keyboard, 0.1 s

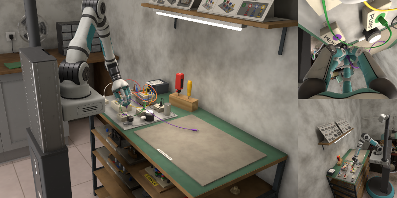R -117 708 1634, 38 81 -43, 59 -58 -56, 7, tips 0 -10 142, 9 -3 146, 7 8 145, -9 9 144, -10 -4 146. Base. Camera 817, 1 38 92, 100 -2 0

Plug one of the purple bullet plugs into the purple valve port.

> a3 f5 z23
